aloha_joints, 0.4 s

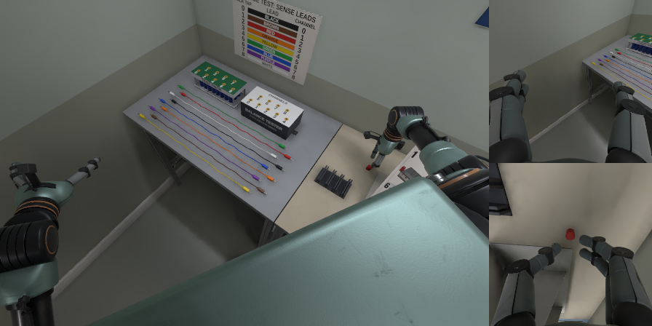R joints 3 53 53 51 -74 23, 331 -683 64, -9 -7 -99, 61 -79 0, 27, tips 0 -23 145, 12 21 146, -12 21 146. L joints -13 17 136 0 -55 92, 530 281 349, 93 4 -37, -5 -97 -25, 126, tips 0 75 145, 12 -74 147, -12 -74 147. Torso joints 935. Base. Camera 115 -28 801, 47 -20 -86, -39 -92 0
[-0.222, 0.299, 2.365, 0.004, -0.954, 1.607, 1.00, 0.000, 0.075, 0.145, 0.012, -0.074, 0.147, -0.012, -0.074, 0.147, 0.059, 0.925, 0.919, 0.887, -1.292, 0.406, 0.21, 0.000, -0.023, 0.145, 0.012, 0.021, 0.146, -0.012, 0.021, 0.146, 0.935, 0.000, 0.000, 0.000]

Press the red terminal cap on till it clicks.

[-0.222, 0.299, 2.365, 0.004, -0.954, 1.606, 1.00, 0.000, 0.075, 0.145, 0.012, -0.074, 0.147, -0.012, -0.074, 0.147, 0.114, 0.868, 0.823, 0.820, -1.249, 0.363, 0.21, 0.000, -0.023, 0.145, 0.012, 0.020, 0.147, -0.012, 0.021, 0.147, 0.935, 0.000, 0.000, 0.000]
